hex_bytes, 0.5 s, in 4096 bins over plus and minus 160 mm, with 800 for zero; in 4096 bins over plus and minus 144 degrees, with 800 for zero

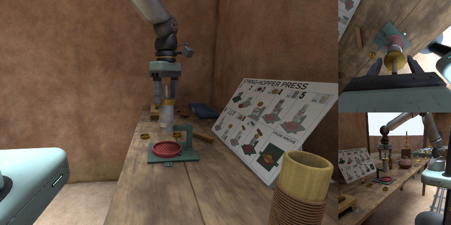R -10 86 526, 0 100 0, -59 0 -80, 72. Base. Camera 1052, 0 25 97, 100 1 0

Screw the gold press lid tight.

7FA8028008008024A5594800800800
